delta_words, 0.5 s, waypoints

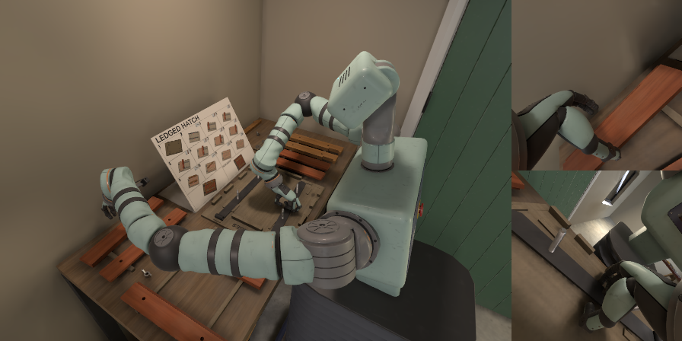R 122 702 704, 1 100 0, 85 -1 -52, 24, tips 14 15 91, 13 65 92, 5 37 63. L -423 648 603, 11 99 -5, 89 -12 -44, 70, tips 12 2 104, 18 -81 105, 3 -80 105. Base. Camera 713, 1 60 80, 100 -1 0

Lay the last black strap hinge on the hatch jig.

R right 11 near 6 tipaway 0 close 1t500500500i500500500m500500500 L left 1 tipaway 0t500500500i500500500m500500500 B500500500
